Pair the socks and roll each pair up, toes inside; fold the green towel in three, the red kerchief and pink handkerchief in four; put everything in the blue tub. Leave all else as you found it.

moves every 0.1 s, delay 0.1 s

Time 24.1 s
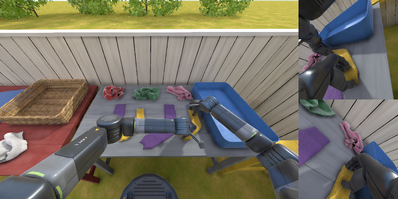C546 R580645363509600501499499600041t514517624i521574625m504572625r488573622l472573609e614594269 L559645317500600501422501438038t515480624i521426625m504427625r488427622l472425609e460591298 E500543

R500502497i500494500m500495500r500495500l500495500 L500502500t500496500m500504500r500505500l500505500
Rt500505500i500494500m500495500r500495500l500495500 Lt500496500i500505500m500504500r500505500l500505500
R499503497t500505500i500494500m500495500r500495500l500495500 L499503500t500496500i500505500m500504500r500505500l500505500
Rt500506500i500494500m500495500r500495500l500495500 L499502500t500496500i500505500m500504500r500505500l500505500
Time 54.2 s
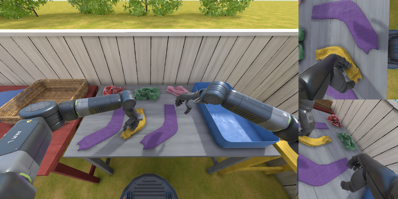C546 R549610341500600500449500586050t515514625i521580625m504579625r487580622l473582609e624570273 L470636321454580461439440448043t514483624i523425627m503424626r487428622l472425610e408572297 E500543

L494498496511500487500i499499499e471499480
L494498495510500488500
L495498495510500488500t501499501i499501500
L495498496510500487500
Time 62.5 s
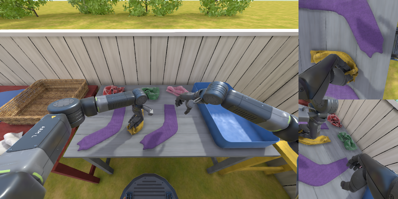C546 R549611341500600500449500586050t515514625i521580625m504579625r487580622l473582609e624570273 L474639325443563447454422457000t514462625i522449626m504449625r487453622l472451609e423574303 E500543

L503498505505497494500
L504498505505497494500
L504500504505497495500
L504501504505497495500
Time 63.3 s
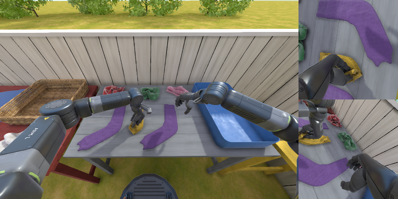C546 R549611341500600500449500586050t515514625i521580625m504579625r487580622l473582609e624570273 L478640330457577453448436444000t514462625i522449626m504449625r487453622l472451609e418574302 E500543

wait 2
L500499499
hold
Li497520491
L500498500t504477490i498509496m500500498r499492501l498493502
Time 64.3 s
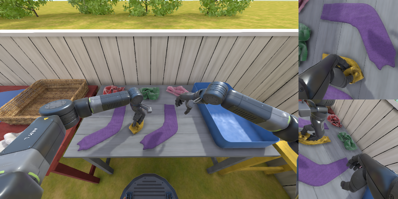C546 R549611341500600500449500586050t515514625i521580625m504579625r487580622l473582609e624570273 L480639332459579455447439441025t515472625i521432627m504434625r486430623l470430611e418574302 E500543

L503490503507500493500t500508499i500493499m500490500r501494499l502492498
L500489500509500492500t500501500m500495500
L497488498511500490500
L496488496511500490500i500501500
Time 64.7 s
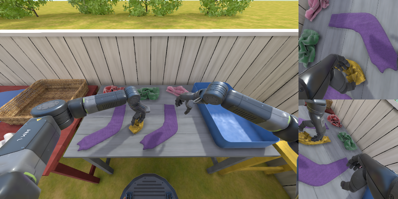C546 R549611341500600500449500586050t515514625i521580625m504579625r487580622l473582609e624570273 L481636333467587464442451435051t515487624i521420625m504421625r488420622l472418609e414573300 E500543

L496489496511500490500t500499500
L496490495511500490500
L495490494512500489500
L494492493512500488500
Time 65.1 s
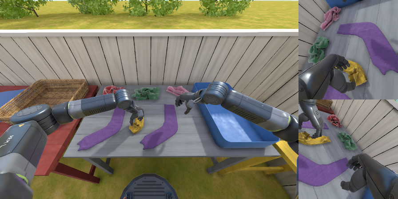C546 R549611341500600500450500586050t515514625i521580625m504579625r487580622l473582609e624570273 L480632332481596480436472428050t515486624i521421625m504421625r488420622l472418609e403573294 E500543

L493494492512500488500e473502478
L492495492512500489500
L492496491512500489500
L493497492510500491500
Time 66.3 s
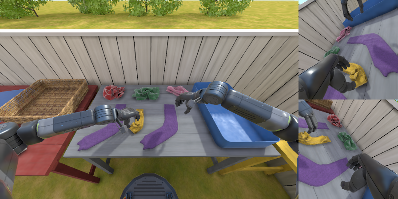C546 R549610341500600500450500586050t515514625i521580625m504579625r487580622l473582609e624570273 L477629328506600507434509426048t515485624i521422625m504422625r488421622l472419609e385576277 E500543

L494509490505502495500t500496500i500502500m500501500
L493511489507503493500t500501500i500500501
L494514490508503492500
L495516493508502492500i500499500
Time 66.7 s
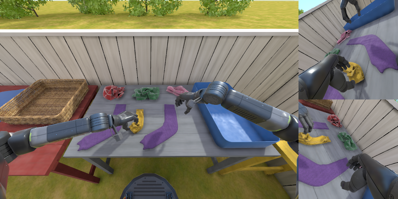C546 R549610341500600500449500586050t515514625i521580625m504579625r487580622l473582609e624570273 L475633325514598514432520429045t515482624i521423626m504423625r488422622l472420609e381578270 E500543

L498517496506502494500
L499517498505501496500
L501514500504500497500
L501510500502500497500
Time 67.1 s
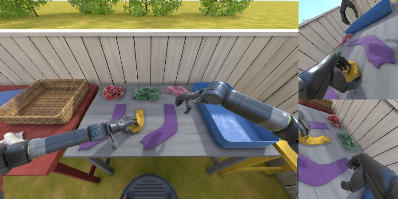C546 R549610341500600500449500586050t515514625i521580625m504579625r487580622l473582609e625570273 L475640324522595523433531433046t515484624i521422625m504423625r488422622l472420609e379583263 E500543

L501505500501500498500
hold
hold
hold
L501499500502500498500t500495500i500505500m500504500r500505500l500506500
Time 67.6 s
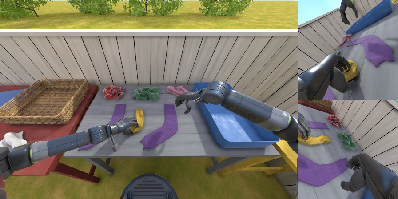C546 R549610341500600500450500586050t515514625i521580625m504579625r487580622l473582609e625570273 L475642324524594524434534433046t515484624i521422625m504423625r488422622l472420609e380586261 E500543

L501499501504500497500
L501500500505499496500i500505500m500504500r500505500l500506500
L500499500505500495500t500496500i500505500m500504500r500505500l500506500
L500500500505500495500i500505500m500504500r500505500l500506500
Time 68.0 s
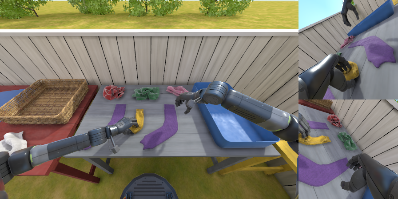C546 R549610341500600500449500586050t515514625i521580625m504579625r487580622l473582609e625570273 L476642325528591529436540435037t515479624i521427625m504427625r488427622l472426609e380588258 E500543

L500500501505500496500t500497500i500505500m500504500r500505500l500505500
L501500501504500496500t500496500i500505500m500504500r500506500l500505500
L501500501504500495500t500496500i500505500m500504500r500506500l500505500
L501501500505500495500t500496500i500505500m500504500r500506500l500505500
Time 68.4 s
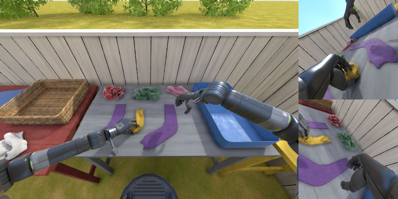C546 R549610341500600500449500586050t515514625i521580625m504579625r487580622l473582609e625570273 L476642325533588534438548438029t515476624i521433625m504432625r488433622l472432609e380592253 E500543

L501501500505500495500t500496500i500505500m500504500r500506500l500505500
L501501501505500496500t500496500i500505500m500504500r500506500l500505500
L501501501504500496500t500496500i500505500m500504500r500505500
L501501501504500495500t500496500i500505500m500504500
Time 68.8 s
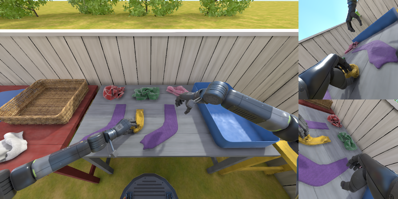C546 R549610341500600500449500586050t515514625i521580625m504579625r487580622l473582609e625570273 L477642326540582541442557442017t515470624i521440626m504437625r488441622l472440609e382598248 E500543

L501502501504500495500t500495500m500504500
L501502500504500496500t499495500m500504500
L500501500503499498500t499495500m500503500
L500500500t501489497i499508498m500503499r500505500l500506500
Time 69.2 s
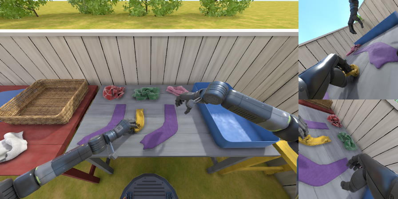C546 R549610341500600500449500586050t515514625i521580625m504579625r487580622l473582609e625570273 L477643326545577545445563445008t515465624i521443626m504442625r488443622l472441609e385603242 E500543

Lt502479492i499514495m500506498r500506500l500507500
Li499514495r500506500
Lt501486495i500511496m500504499l501503500
Lt501490497i500510497m500502499
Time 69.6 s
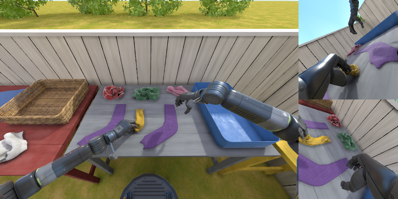C546 R549610341500600500449500586050t515514625i521580625m504579625r487580622l473582609e624570273 L477643327544577546446564445003t515462624i521444626m504444625r488449622l472448609e386605241 E500543

Lt500493498i499508498r500501499l500501500
Lt500495498i499507498r500501499l500501500
Lt500496499i499506498m500501500r500502500l500501500
Lt500493498i500507498m500502500
Lt502482494i499512496m500504499l500501500
Lt503471487i498518492m501508496
Lt504466483i498522490m501509495l500501500
Lt504466483
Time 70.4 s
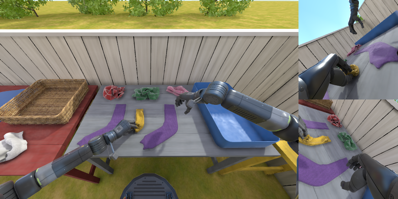C546 R549610341500600500449500586050t515514625i521580625m504579625r487580622l473582609e624570273 L477643327544577546446564445002t515462624i520445626m504445625r488452622l472449609e386605241 E500543

Lm500509496
Li500523490r500501500l500501500
Li500524490m501510496
hold
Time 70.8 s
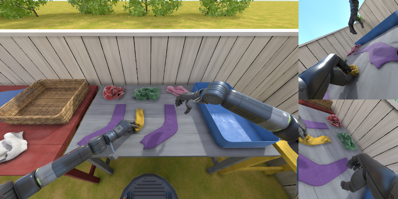C546 R549610341500600500449500586050t515514625i521580625m504579625r487580622l473582609e624570273 L477643327544577546446564445001t515461624i520445627m503445625r488452622l472450609e386605241 E500543

Lt504466482i497524489
Li498524489m500510495
Lm500510495
L501498501498500502500i497524489
L502496501495499504500
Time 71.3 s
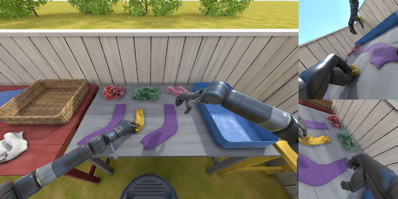C546 R549610341500600500449500586050t515514625i521580625m504579625r487580622l473582609e625570273 L477643327544577546446564445000t515461624i521445627m503446625r488453622l472451609e386605241 E500543

L503493502491497507500
L503492503489496509500e491473536
L503492504488495510500
L502492504488495511500
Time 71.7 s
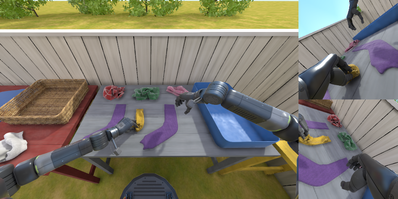C546 R549610341500600500450500586050t515514625i521580625m504579625r487580622l473582609e625570273 L478641327534587537443550435000t515461624i521445627m503446625r488453622l472451609e383597251 E500543

L503493503488496511500
L504493503488496511500
L504494504487495510500
L504494504487495509500
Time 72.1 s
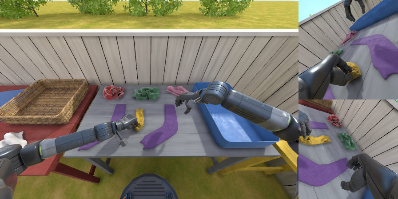C546 R549610341500600500450500586050t515514625i521580625m504579625r487580622l473582609e624570273 L479639328518596522441528424000t515461624i521446627m503447625r488453622l472451609e384590265 E500543

L503494505487494508500
L504494506488493508500
L504495506488493508500
L504495506487493508500
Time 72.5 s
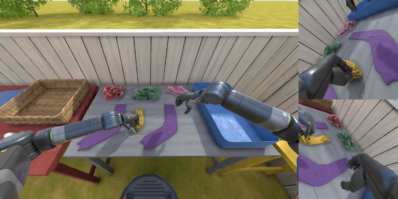C546 R549610341500600500449500586050t515514625i521580625m504579625r487580622l473582609e624570273 L480637330505600505447507416000t515461624i521446627m503447625r488453622l472451609e390587275 E500543

L504496506487493508500e521491526
L504496507488493508500
L503497506490494507500
L502498504493496505500
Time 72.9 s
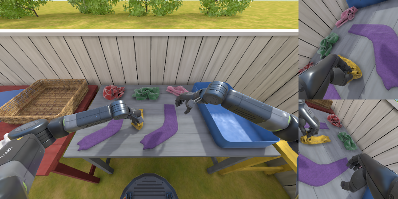C546 R549610341500600500450500586050t515514625i521580625m504579625r487580622l473582609e624570273 L481636332494599486456485411000t514461624i521446627m504447625r488453622l472451609e398584286 E500543

L501498501496498502500
hold
hold
hold
hold
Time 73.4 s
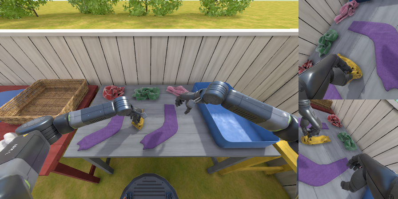C546 R549610341500600500450500586050t515514625i521580625m504579625r487580622l473582609e624570273 L481635333492598481459479411000t514461624i521446627m504447625r488453622l472451609e402583289 E500543

hold
L499499499
hold
L499499499
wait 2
L500500501497498501500
L501500503494496503500
L502499505491494504500
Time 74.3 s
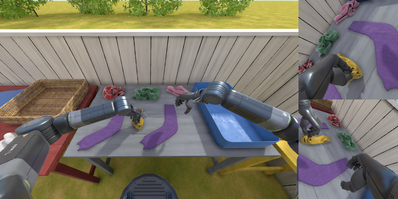C546 R549610341500600500449500586050t515514625i521580625m504579625r487580622l473582609e624570273 L481636333492598480460478411000t514461624i521446627m504447625r488453622l472451609e402583289 E500543

L503499507488493504500
L502499509486492505500
L502499509486492505500
L502500510487492505500
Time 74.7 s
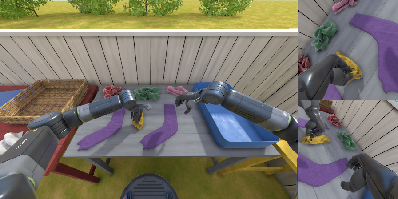C546 R549610341500600500450500586050t515514625i521580625m504579625r487580622l473582609e624570273 L482636336489592463470461413000t514461624i521446627m504447625r488453622l472451609e410582295 E500543

L502500510487492505500
L502502510486492504500
L502503511486492503500
L501506512487492503500
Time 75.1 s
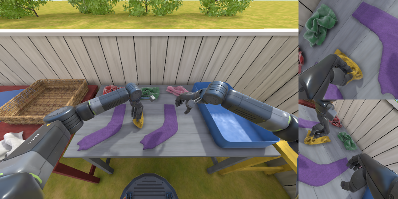C546 R549610341500600500449500586050t515514625i521580625m504579625r487580622l473582609e624570273 L483636339489582444483442420000t514461624i521446627m504447625r488453622l472451609e420581300 E500543

L501508512487492502500
L500509509489493502500
L500506506493495501500
L499503503
